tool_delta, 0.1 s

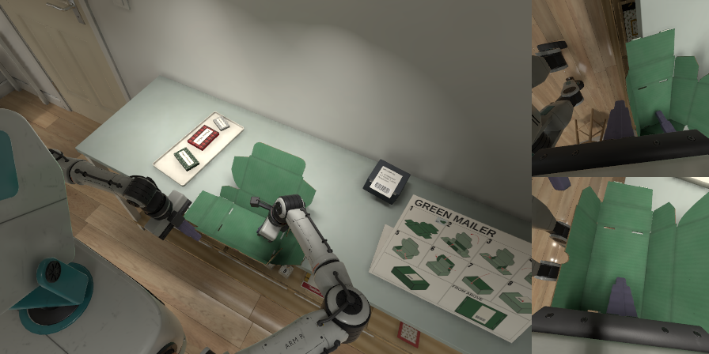R 0 958 430, -29 94 15, 44 -1 90, 0. L -205 895 385, 38 92 -5, 53 -17 83, 0. Base. Camera 1776, 1 83 56, 100 -2 0

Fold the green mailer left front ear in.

R497499506500500500500 L521486510500501500501 B500500500
